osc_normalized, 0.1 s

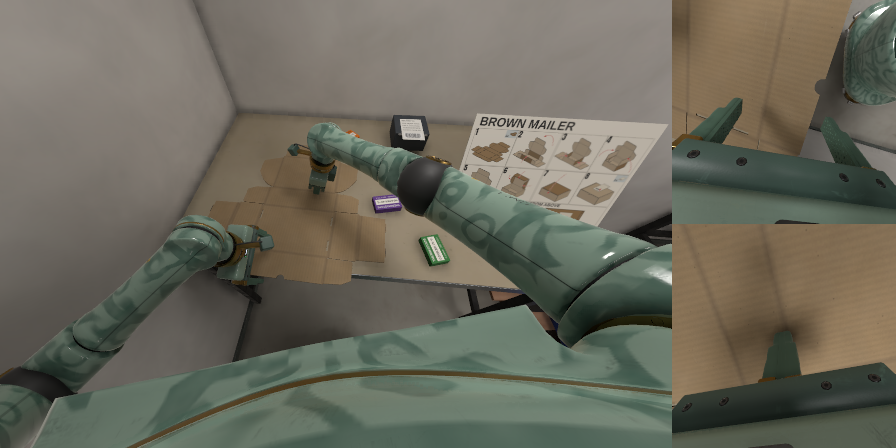R 607 -33 796, 10 17 -98, 95 -30 5, 0. L 382 134 830, 23 -25 -94, -92 27 -29, 101. Base. Camera 130 -12 1359, 51 -9 -85, -17 -98 0

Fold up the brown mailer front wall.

[-0.002, -0.001, -0.002, 0.000, 0.000, 0.000, 1.00, 0.000, 0.003, -0.001, -0.012, -0.004, -0.001, -0.84, 0.000, 0.000, 0.000]
